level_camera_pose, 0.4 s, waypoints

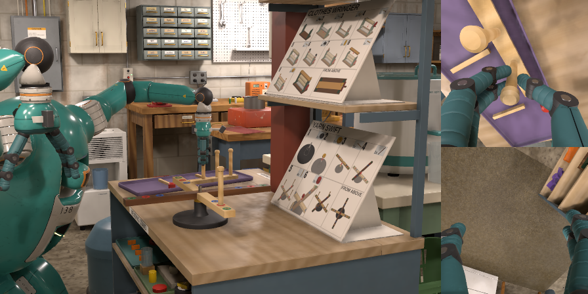R -355 231 1070, 0 100 0, 65 1 76, 126, tips 0 -75 146, 12 74 147, -12 74 147. L -65 378 2016, -1 100 1, 2 1 -100, 6, tips 0 12 145, 12 -12 146, -12 -11 146. Base. Camera 470, 0 16 99, 100 0 0
R411558518500600500565501576126t500500500i500500500m500500500 L484594754499600501502501400006t500500500i500500500m500500500 B500500500

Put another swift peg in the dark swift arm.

L484592754499600501502501400002t500498499i500502499m500501500
